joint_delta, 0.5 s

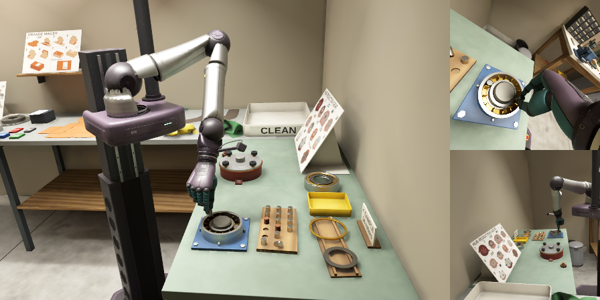R joints -80 76 -48 124 69 14 44, 385 71 935, 0 0 -100, 55 -84 0, 4, tips 15 32 124, 16 59 126, 7 44 64, -10 42 57, -22 41 52. Torso joints 879. Base. Camera 1113 -409 1461, -74 56 -37, 62 78 -6

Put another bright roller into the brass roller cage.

R501515508502531501492496t501506498i501494498m500501499r500500500l500500500 B500500500
